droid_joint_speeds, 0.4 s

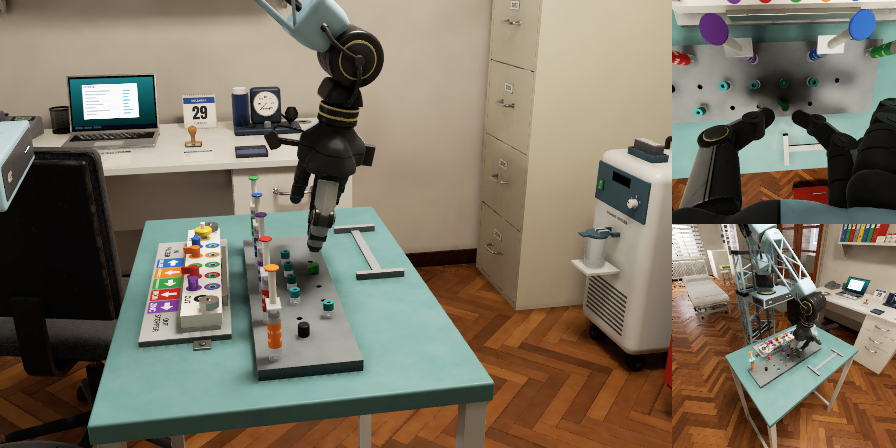R joints 49 44 37 100 -28 58 -79, 636 -248 91, -18 8 -98, 20 98 4, 23, tips 0 -25 175, 30 121 160, 0 21 177, -30 119 162. Torso joints 524. Camera 395 -1228 466, 25 91 -34, 96 -27 -1

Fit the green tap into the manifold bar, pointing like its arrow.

[0.21, 0.00, 0.18, 0.30, -0.30, -0.51, -0.67, 0.85, 0.000, -0.001, 0.005, 0.000, 0.005, -0.004, 0.000, 0.009, 0.005, 0.000, 0.004, -0.006, 0.000]
